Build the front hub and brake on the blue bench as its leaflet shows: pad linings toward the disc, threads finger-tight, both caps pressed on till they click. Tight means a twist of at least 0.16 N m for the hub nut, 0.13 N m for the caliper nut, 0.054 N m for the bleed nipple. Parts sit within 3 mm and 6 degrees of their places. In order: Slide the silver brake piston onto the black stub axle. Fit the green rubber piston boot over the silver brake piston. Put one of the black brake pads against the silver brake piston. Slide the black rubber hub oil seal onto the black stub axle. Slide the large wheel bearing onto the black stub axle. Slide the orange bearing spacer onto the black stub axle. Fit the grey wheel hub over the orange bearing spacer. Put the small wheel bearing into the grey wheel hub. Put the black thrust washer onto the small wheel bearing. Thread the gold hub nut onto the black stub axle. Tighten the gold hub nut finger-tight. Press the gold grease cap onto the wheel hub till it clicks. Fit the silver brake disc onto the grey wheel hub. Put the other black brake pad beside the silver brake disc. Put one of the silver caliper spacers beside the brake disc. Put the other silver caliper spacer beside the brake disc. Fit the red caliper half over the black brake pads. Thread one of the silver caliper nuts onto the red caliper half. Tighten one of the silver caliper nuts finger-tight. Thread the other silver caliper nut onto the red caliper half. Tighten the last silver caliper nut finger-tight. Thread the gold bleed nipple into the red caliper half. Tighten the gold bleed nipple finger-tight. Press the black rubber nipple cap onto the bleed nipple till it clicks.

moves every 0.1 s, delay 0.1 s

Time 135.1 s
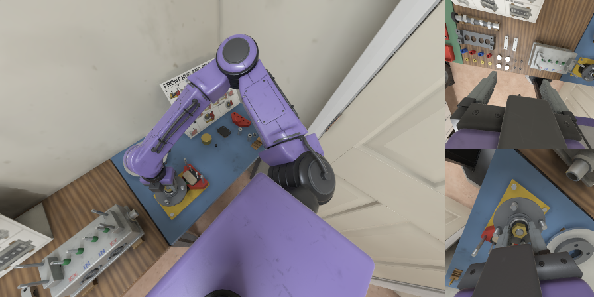C556 R454641298500600500400500492039e515547342 L364574220500600500570500572094e446504211 E454556

R500500499500499500483
hold
hold
hold
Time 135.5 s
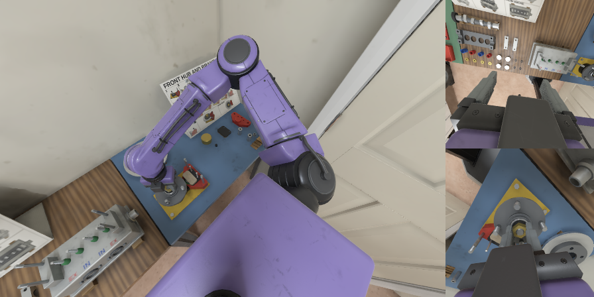C556 R454640298500600500401500490027e515547342 L364574220500600500570500572094e446504211 E454556

R500500500500511500500e499498498
R500500500500532500492e498492495
R500501500500553499500
R500501500500566499500e494478486
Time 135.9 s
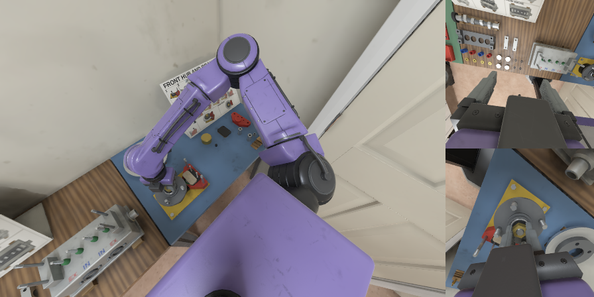C556 R454640298500600500401500517027e514544340 L364574220500600500570500572094e446504211 E454556

R500501500500570499500
R500501500500571499500e492476481
R500501500500571499500
R500501500500572499500e491476477
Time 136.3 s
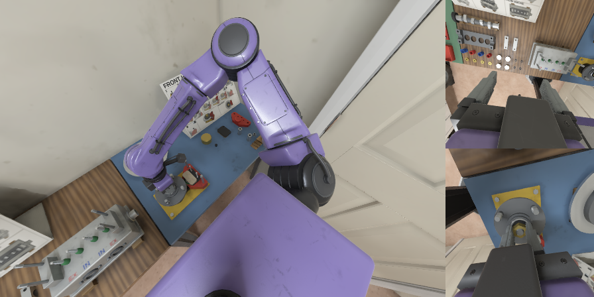C556 R454640298500600500444500583026e512536334 L364574220500600500570500572094e446504211 E454556

R500501500500572499500
R500501500500572499500
R500501500499572499500e490476469
R500501500499572499500
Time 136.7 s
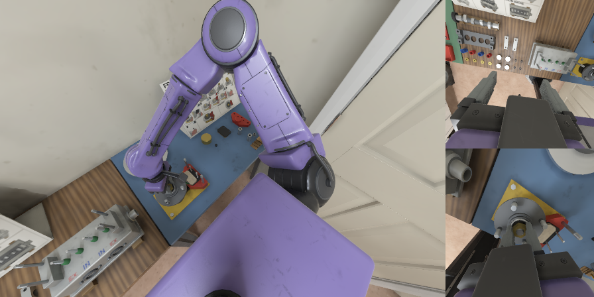C556 R454640298500600500522500597026e509527324 L364574220500600500570500572094e446504211 E454556

R500501500500572500500e491481468
R500501500500571500500
R500501501500561500500
R500500501500540500500
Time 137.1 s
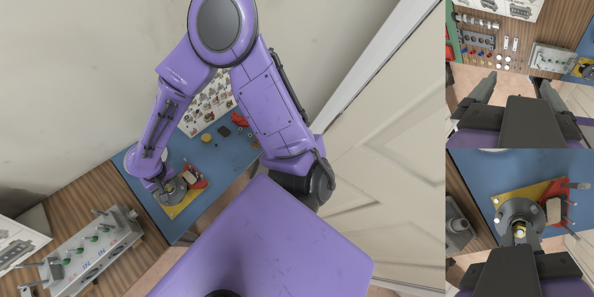C556 R454640298500600500585500552026e506521314 L364574220500600500570500572094e446504211 E454556

hold
hold
hold
hold
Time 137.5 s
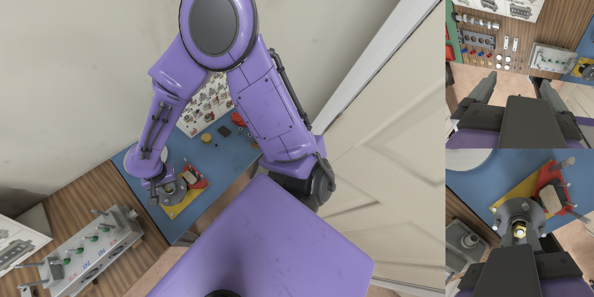C556 R454640298500600500593500537026e505520311 L364574220500600500570500572094e447504211 E454556

R500500501500507500500
R500500501500513500500
R500500501500519500500
R500500501500521500500
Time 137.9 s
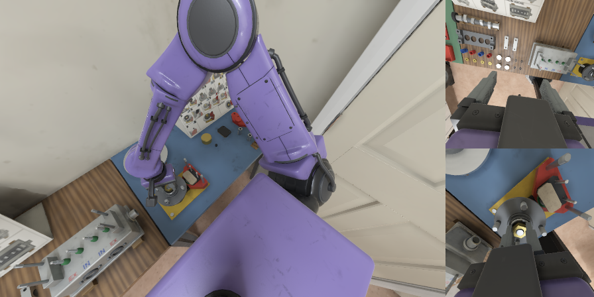C556 R454640298500600500596500527026e505519309 L364574220500600500570500572094e447504211 E454556

R500500501500521500500
R500500501500521500500
R500500501500517500500
R500500501500513500500
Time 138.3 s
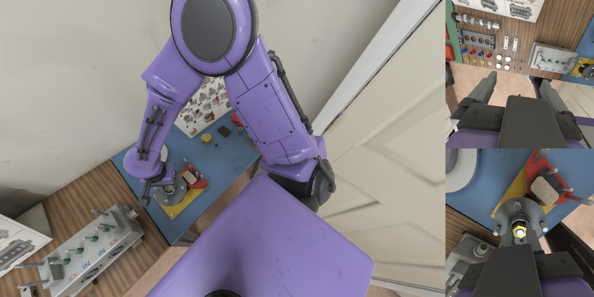C556 R454640298500600500600500506027e504518306 L364574220500600500570500572094e447504211 E454556

R500500500500497500500
hold
hold
hold
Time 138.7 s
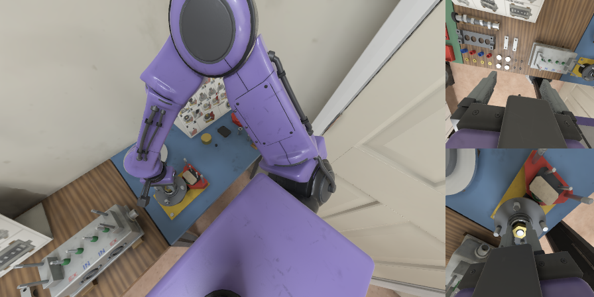C556 R454640298500600500600500508027e504518306 L364574220500600500570500572094e446504211 E454556

hold
R500500500500504500500
R500500500500508500500
hold
R500500500500507500500
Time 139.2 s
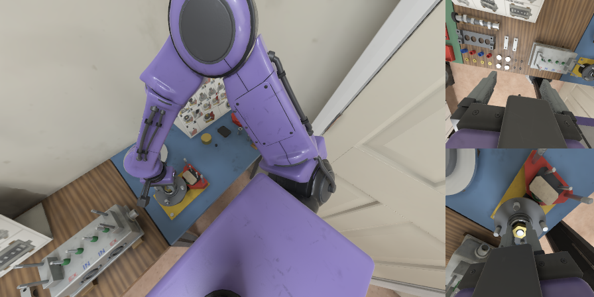C556 R454640298500600500600500504027e504518305 L364574220500600500570500572094e446504211 E454556

hold
hold
R500500500500503500514
R500500500500503500511
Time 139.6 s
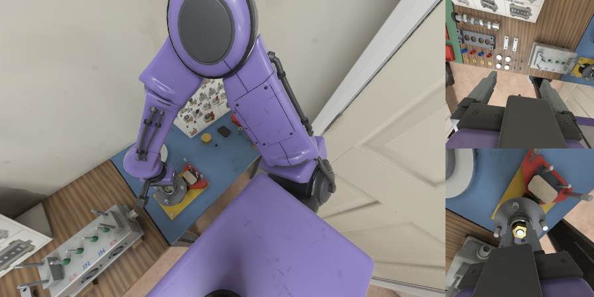C556 R454640298500600500600500502041e504518305 L364574220500600500570500572094e446504211 E454556

hold
hold
R500498500500500500500
R500489500
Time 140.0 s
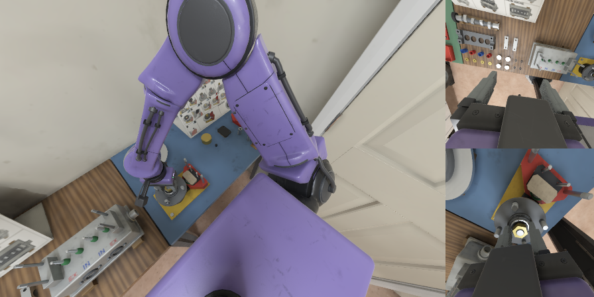C556 R454640298500600500600500501038e504518304 L364574220500600500570500572094e447504211 E454556

R501479502500499500500
R504474510500496500500
R509476522500492500500e528492519
R516485539500488500500e530497530
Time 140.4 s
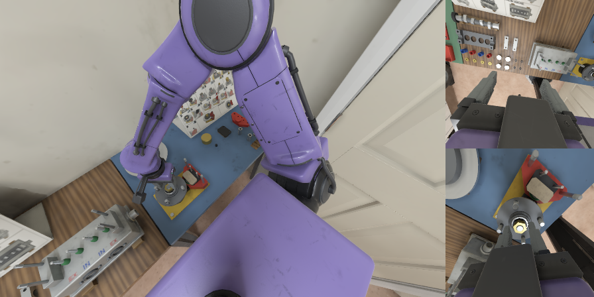C556 R455633301500600500600500504038e510515307 L364574220500600500570500572094e447504211 E454556

R521493553500485500500e532503538
R523500561500483500500e532508541
R524504563500482500500
R525506563500482500500
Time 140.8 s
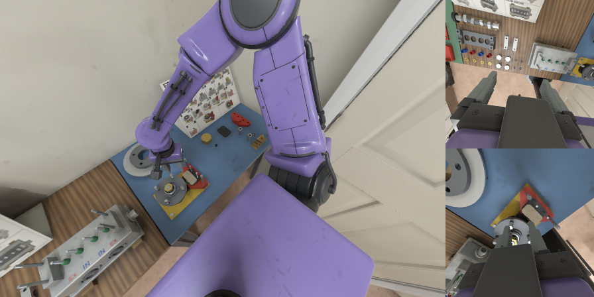C556 R462632319499600499597501522038e521516319 L364574220500600500570500572094e446504211 E454556

R525507563501482500531
R525507564501482500500e533519534
R525507564501482499500e533522533
R525507565501482499500
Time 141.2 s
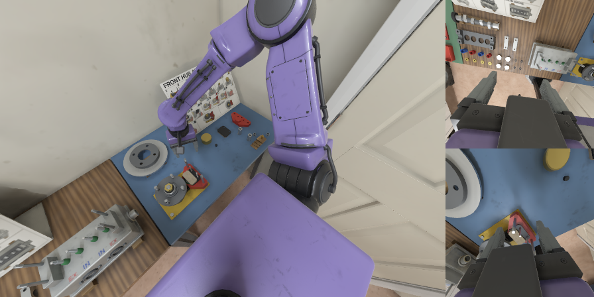C556 R470634340499600499591501542069e532522331 L364574220500600500570500572094e446504211 E454556

R525508565501482500500
R525512563501482500500
R524516562501482500500e524531524
R521525556501482500500
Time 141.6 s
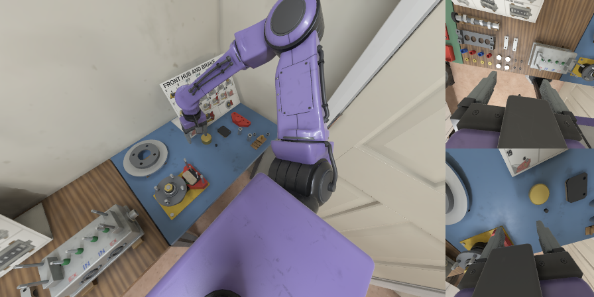C556 R478637361500600500580501560069e541531340 L364574220500600500570500572094e446504211 E454556

R518532548501484500500
R513533533501488500500
R507528519
R502518508
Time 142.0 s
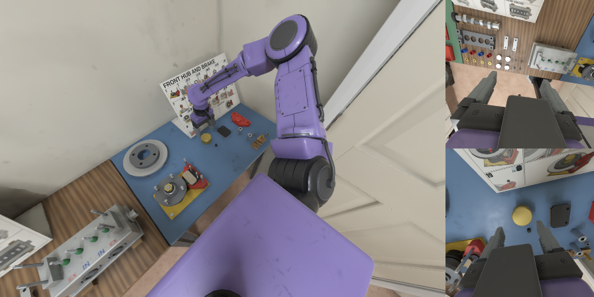C556 R483647373500600499570501571069e544541345 L364574220500600500570500572094e446504210 E454556

hold
hold
R500500500500500500500
hold
hold
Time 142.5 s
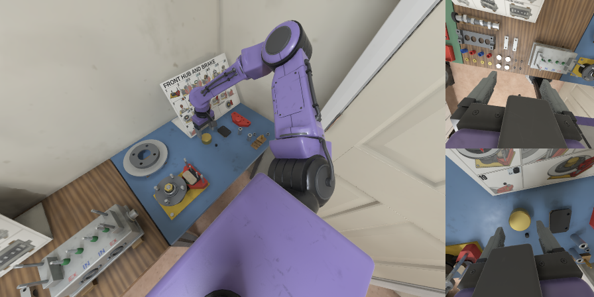C556 R483650374500600500570500572069e543542346 L364574220500600500570500572094e447504211 E454556

hold
R500509500
R500519500
R501529500e491515506
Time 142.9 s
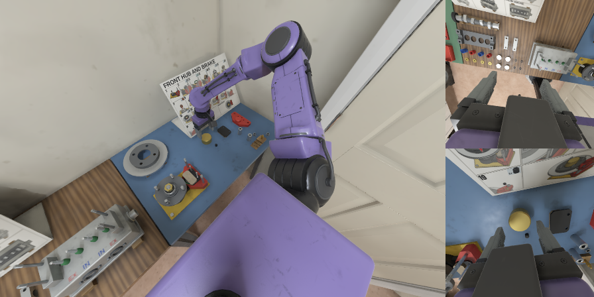C556 R483652374500600500570500572069e542543347 L364574220500600500570500572094e446504211 E454556

R501532500e490517507
R500528500e492516506
R500521500
R500511499
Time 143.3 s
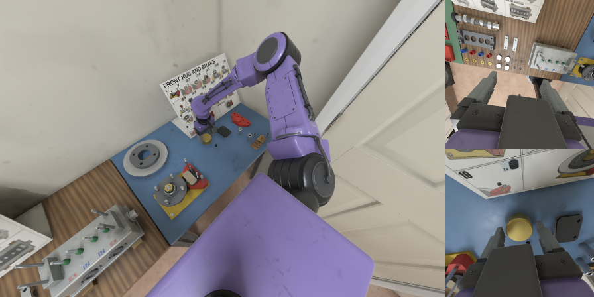C556 R484662374500600500570500572069e539549349 L364574220500600500570500572094e447504211 E454556

hold
hold
R500500500
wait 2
R500500500500500500460
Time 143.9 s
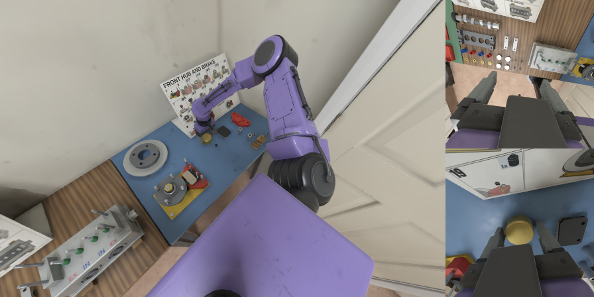C556 R483663374500600500570500572069e538549349 L364574220500600500570500572094e446504211 E454556

R500500500500500500460
R500500500500500500460
R500500500500500500490
R500494500500500500490
R500483499500500500490
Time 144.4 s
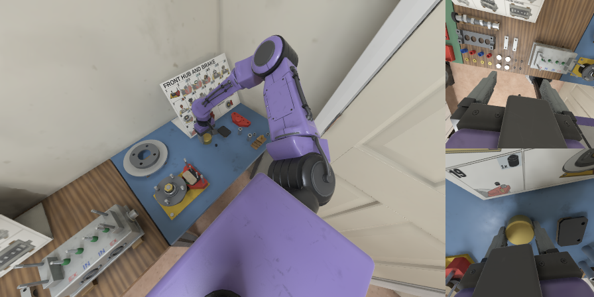C556 R483663374500600500570500572056e538549349 L364574220500600500570500572094e446504211 E454556

R498467495
R496453488
R492446477e513468486
R488447467e509467483
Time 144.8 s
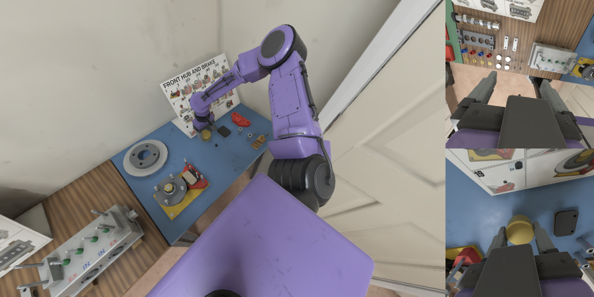C556 R482650371499600500570500572056e542541346 L364574220500600500570500572094e446504211 E454556

R483454457e503468482
R481461450e495470480
R479469444e490472480
R478475440e485474480
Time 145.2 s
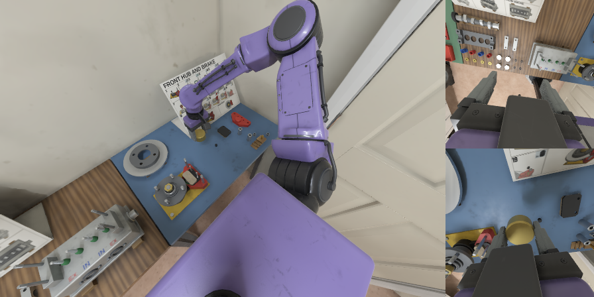C556 R477636356500600500570500572056e542530339 L364574220500600500570500572094e446504211 E454556

R477480438e480477480
R477484437e477479479
R476487437e474481478
R476490437e472484477
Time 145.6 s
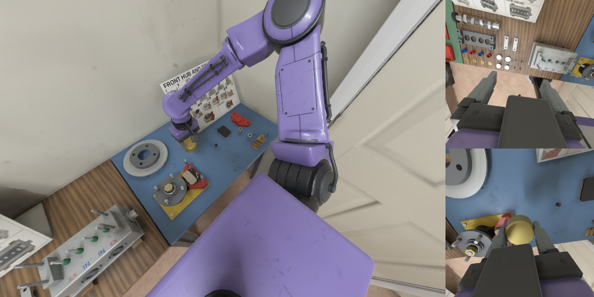C556 R469630336500600501570500572056e535523332 L364574220500600500570500572094e446504211 E454556

R476492436e470486476
R476494436e468488475
R477497436e466490474
R476500437e464493473
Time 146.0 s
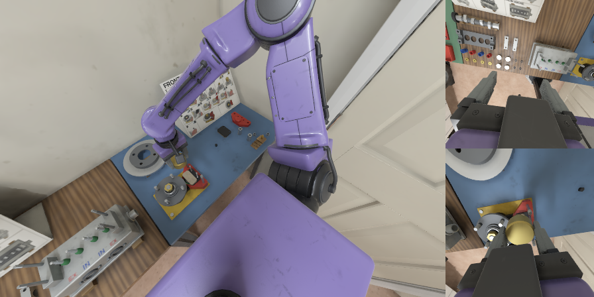C556 R461628316500600501570500572056e524518324 L364574220500600500570500572094e447504211 E454556

R479508444e464498475
R483516455e466504480
R489523471
R494525485
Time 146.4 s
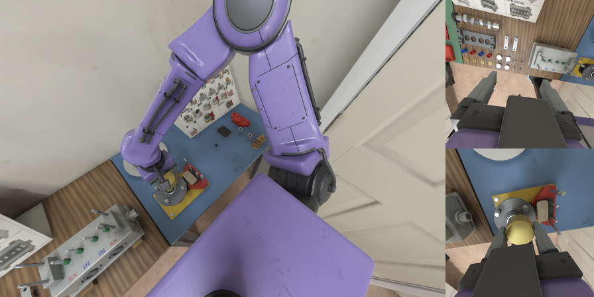C556 R455632300500600500570499572056e513518317 L364574220500600500570500572094e447504211 E454556

R498521495
R500513499
hold
hold
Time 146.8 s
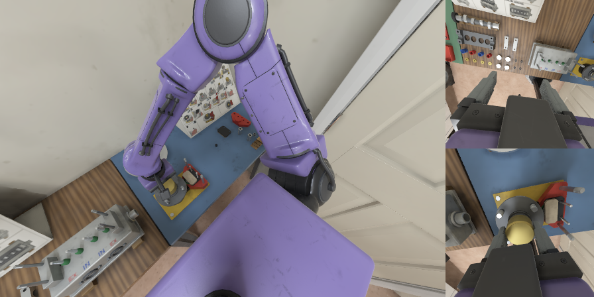C556 R454637298500600500570500572056e509520315 L364574220500600500570500572094e447504211 E454556

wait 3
R500500500
R500502500
R500503500
R500505500
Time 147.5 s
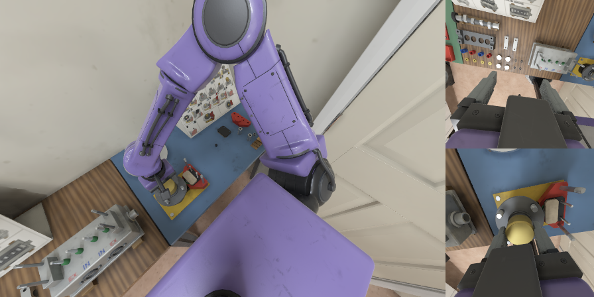C556 R454637298500600500570500572056e508521315 L364574220500600500570500572094e446504211 E454556

R500506500
R500507500
R500507500
R500506500
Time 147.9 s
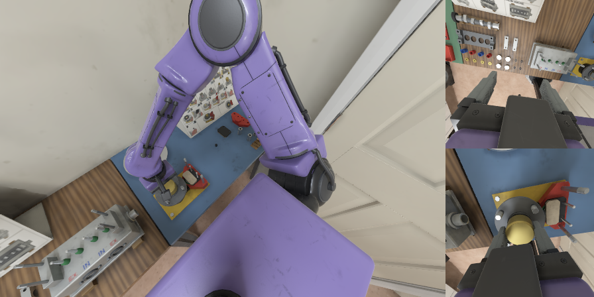C556 R454640298500600500570500572056e507521315 L364574220500600500570500572094e447504211 E454556

R500506500
R500506500
hold
R500504500
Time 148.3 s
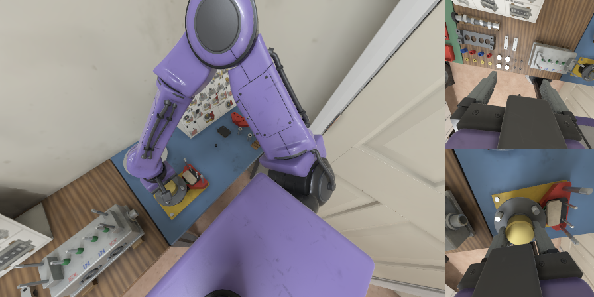C556 R454641298499600500570500572056e506522315 L364574220500600500570500572094e446504211 E454556

R500502500
R500501500
hold
hold
R500500500
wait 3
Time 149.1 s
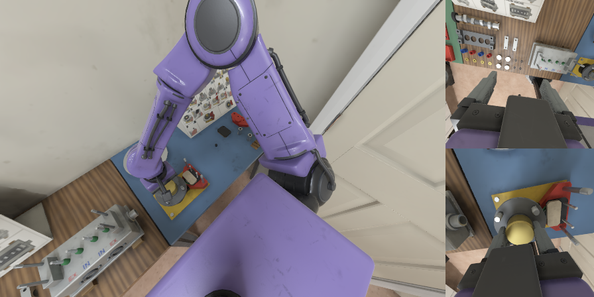C556 R454641298500600500570500572056e506522315 L364574220500600500570500572094e447504211 E454556

R500500500500500500514 L502497507500503500500
R500498500500500500508 L505497516500506500500
R500490500 L510505532501512501500
R500481501500499500500 L514518545501517501500
R497475506500494500500 L518530554501521501500
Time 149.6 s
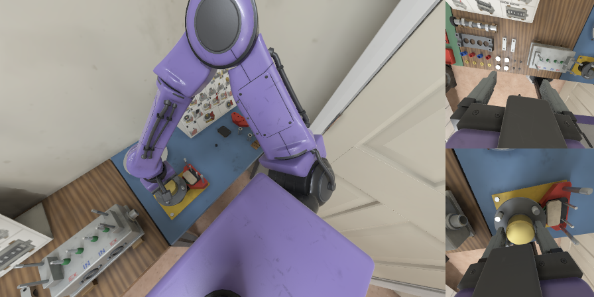C556 R454639298500600500570500572064e508521315 L366574226499600500575500566094e448504213 E454556

R493476514500487500500 L519536557501522501500
R484484529501475501500 L518539558502523501500e499507520
R476495543501465502500 L518540558502523500500e497509521
R471505552501458502500 L518540559502523500500
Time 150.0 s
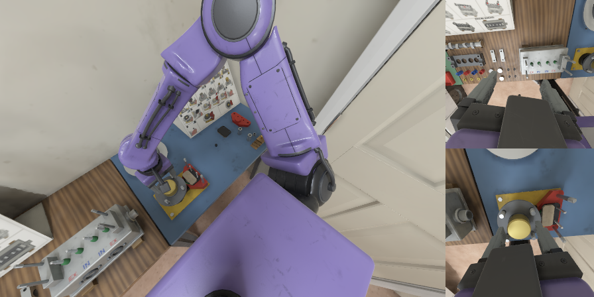C556 R451632304499600500556500583064e512522322 L372586245499600502589500545094e448506219 E454556

R469511557501456503500 L518540559502523500500
R469513557501455503500e502545539 L518540559502523500500e486511517
R470514557501454504530e501547535 L519539558503523500500e481512516
R470514557501454504500e499549530 L519539558503523500500e481514518
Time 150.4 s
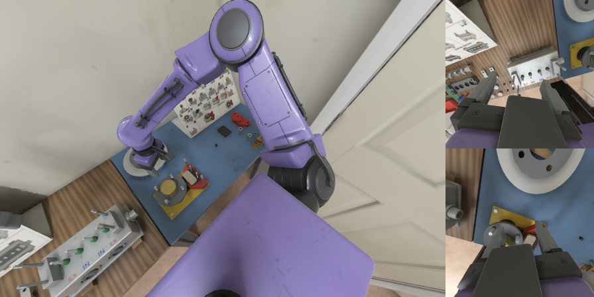C556 R441635322496600499509501600064e513537335 L378599264499600503598500520094e444510225 E454556

R469514557501454504500e496549524 L519539558503523500500e481518521
R469514557500455504500 L518540558502523500500e477521521
R469515556500455503500 L518540559502523500500e476524523
R470515555499457503500 L518539558503523500500e478528526
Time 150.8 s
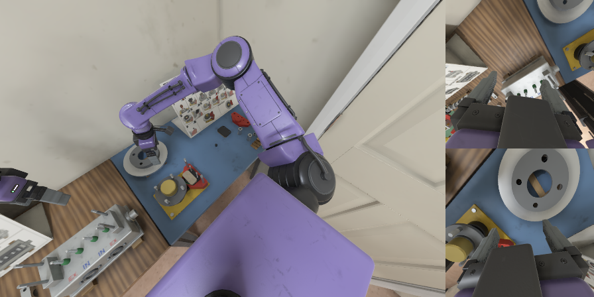C556 R431639340494600496458501591094e511553342 L384612283501600505600499494094e437516232 E454556

R472516550499460503500 L518539558503523500500e482532529
R479516539499470503500 L519539558503523500500e479537527
R486515526500482502500 L519540558502523500500
R492510513 L519540558502522499500
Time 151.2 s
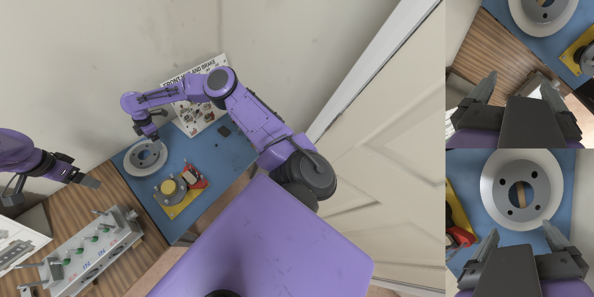C556 R423645356494599491424501565094e504567340 L390625302503600507595499468094e431528242 E454556

L519539558503522499500e482553528
L518539556503521499500e485558527
L516538552503520500500e490561525
L513534541502514500500e495555520
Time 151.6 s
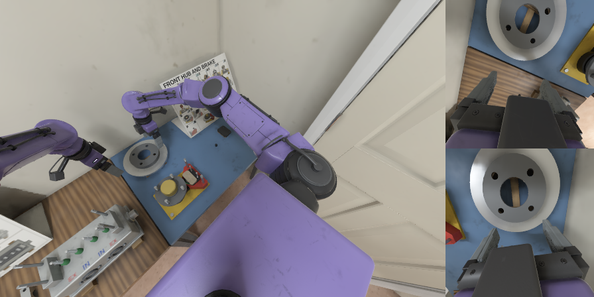C556 R422646358494599492422500562094e502569339 L396638321506600507584499445094e426547251 E454556

L509528528e497544514
L504517515e497526506
hold
L499502502
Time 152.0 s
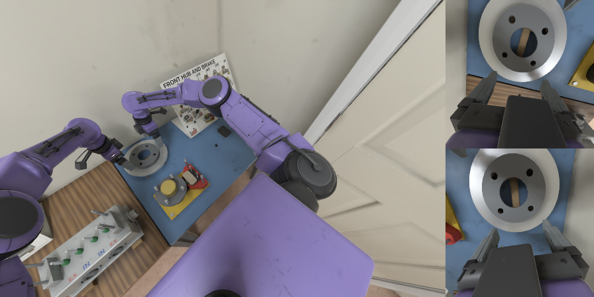C556 R422647358493599492422500562094e502569339 L399646330507599508578499438094e425558254 E454556

hold
hold
hold
B500500495
B500500484
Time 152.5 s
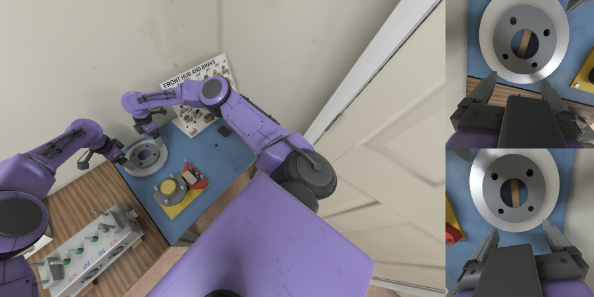C556 R421647358493599492422500562094e503569339 L399647330507599508578500438094e425559255 E454556

B500500471
R502500502 L502499501 B500500469
R502500502 B500500480
R500500500 L500500500
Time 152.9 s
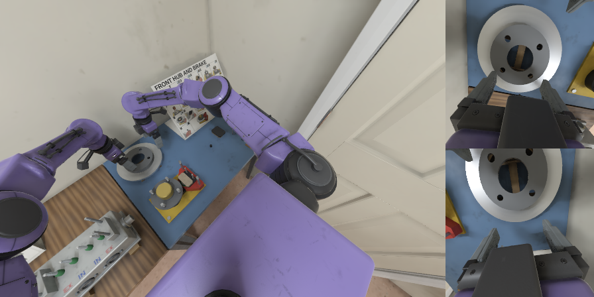C556 R421647358493599492422500562094e503569339 L399647330507599508578500438094e425558255 E454556

hold
hold
hold
hold
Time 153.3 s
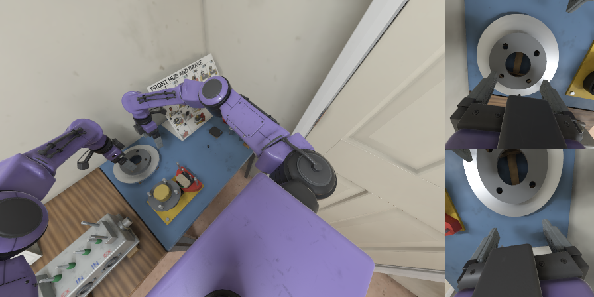C556 R422647359494599492422500562094e503569340 L399647331507599508578500438094e425559255 E454556

R498495497 L498495498
R492491492500501500500 L491491493500501500500
R484492483500502500500 L482492485500502500500
R478497478500502500500 L476497480500503500500
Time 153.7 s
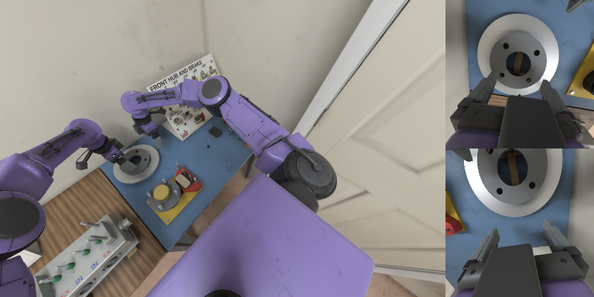C556 R420645357493599492422500563094e501568338 L397645329507599508578500438094e423556253 E454556

R480504479500502500500 L477503481
R484507484 L483507486
R492506491 L490507492
R497504496
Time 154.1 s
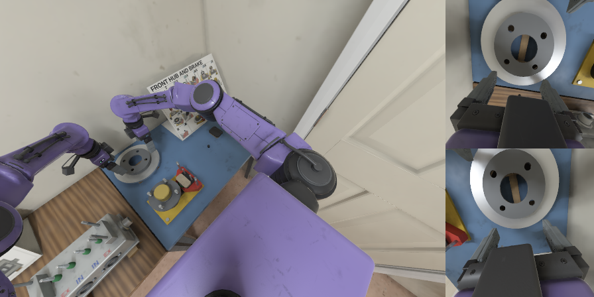C556 R414646351493599492423500564094e496569334 L391646324507599508577500436094e420555251 E454556

hold
hold
hold
R499508500 L501508500
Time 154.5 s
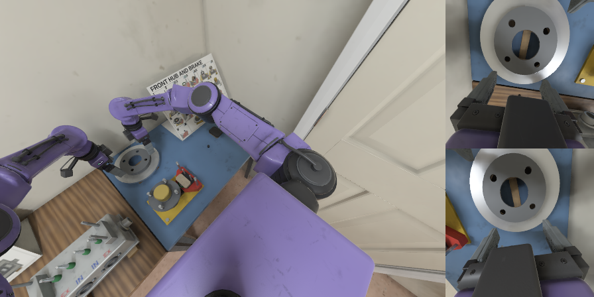C556 R413647350493599492423500564094e496570334 L390647323507599508577500436094e419556251 E454556

R498517499 L502517501
R499526499 L502526501
R499528499 L501529501
R500525500 L500525500
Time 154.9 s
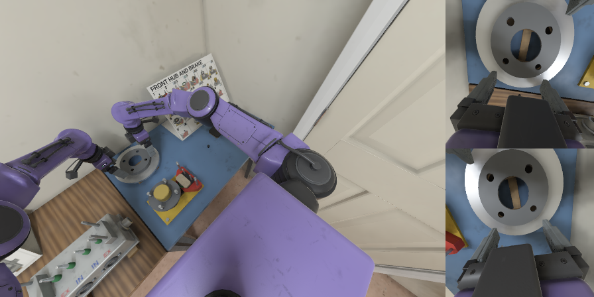C556 R413653350493599492423500564094e494574333 L390653323507599508577500436094e419560252 E454556

R499518499 L501519500
R498511498 L502510502
R496505495 L504504504
R495502494 L505501506
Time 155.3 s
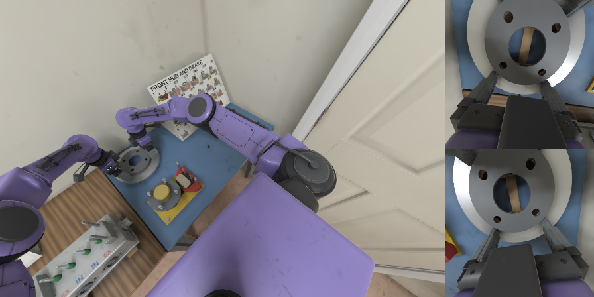C556 R413658349493599492423500564094e493577331 L391658324507599508577500436094e420564253 E454556

R495500494 L505500506
R496499495 L505500506
R495499494 L506500507
L506500507501500500500
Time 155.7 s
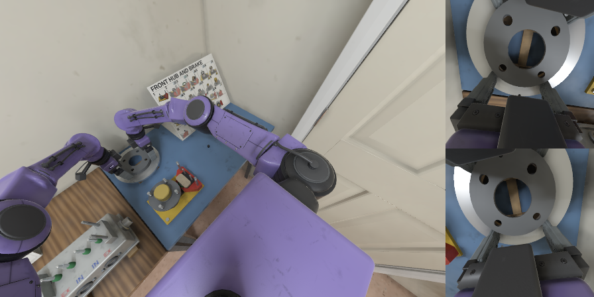C556 R412658349494600493423500564094e492577330 L391658325506600507576500436094e420566254 E454556

hold
hold
hold
R494496493 L507496508
R493488491 L509489510
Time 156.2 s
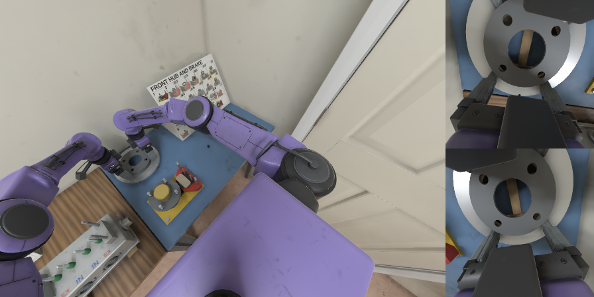C556 R412658349495600494423500564094e491577330 L391658325505600506576500436094e421566254 E454556

R493477489 L511477510
R494462485 L514463508
R500450478497501503500 L520451502
R508445470 L529445494
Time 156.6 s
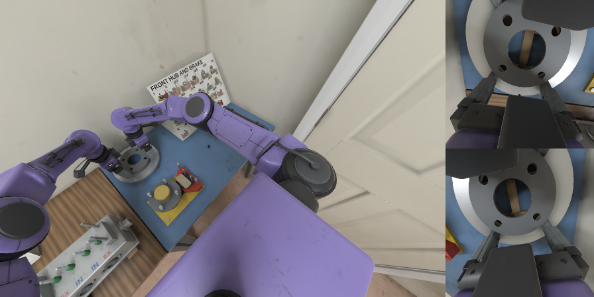C556 R413653348496600495423500564094e494570330 L393653323504600504577499436094e423558251 E454556

R516447463 L536447488
R522452458 L542452483
R526458455 L547458480
R529462451 L549463476
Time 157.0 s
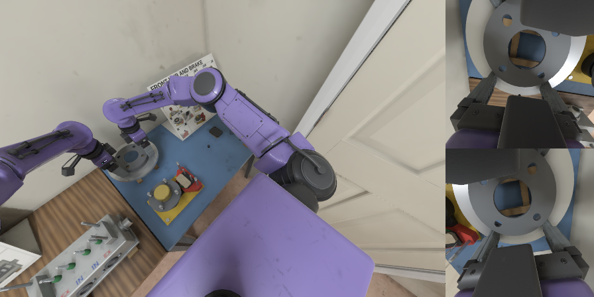C556 R420639342497600496423500564094e503555336 L400639317503600504576500436094e427539247 E454556

R531466449 L552467474
R533469448 L553471472
R534473448 L553475471
R534476448 L553478471
